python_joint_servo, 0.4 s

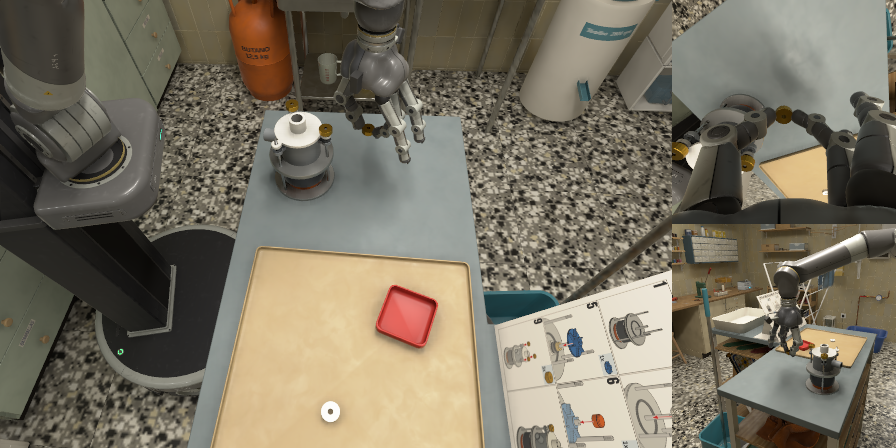R joints 39 28 47 93 -46 82 31, 609 -37 1002, -1 0 -100, 75 -66 -1, 20, tips 0 -23 176, 30 95 176, 0 20 177, -30 95 176. Torso joints 677. Camera 476 -603 1563, 6 53 -85, 99 -14 -2
arm.servo_j([0.682, 0.497, 0.827, 1.623, -0.795, 1.429, 0.537])
arm.gripper.move(0.020)
arm.move_thumb(0.000, -0.023, 0.176)
arm.move_index(0.030, 0.095, 0.176)
arm.move_middle(0.000, 0.020, 0.177)
arm.move_ring(-0.030, 0.095, 0.176)
torso.move(0.677)

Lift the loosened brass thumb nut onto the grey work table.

arm.servo_j([0.623, 0.598, 0.748, 1.712, -0.800, 1.195, 0.741])
arm.gripper.move(0.005)
arm.move_thumb(0.000, -0.013, 0.172)
arm.move_index(0.030, 0.094, 0.176)
arm.move_middle(0.000, 0.007, 0.172)
arm.move_ring(-0.030, 0.095, 0.177)
